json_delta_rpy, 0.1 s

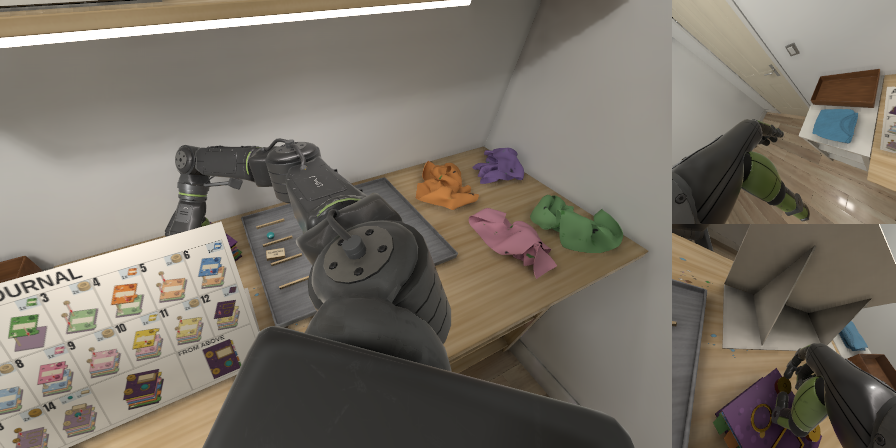R 473 -440 64, 0 0 -100, -3 100 0, 11, tips 16 29 106, 18 65 107, 6 45 63, -10 42 56, -22 42 51. L 497 224 523, 0 0 -100, -100 0 0, 96, tips 15 12 123, 21 -106 124, 4 -106 125, -13 -107 122, -28 -104 102. Base. Head -75 45. Camera 42 -77 623, 18 -69 -70, -97 -26 0

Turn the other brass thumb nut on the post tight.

{"right": {"position": {"x": -0.5, "y": -0.4, "z": -0.1}, "rotation": {"roll": 0.0, "pitch": 0.2, "yaw": -6.8}, "grip": 0.00}, "left": {"position": {"x": -0.4, "y": -0.1, "z": 0.2}}}
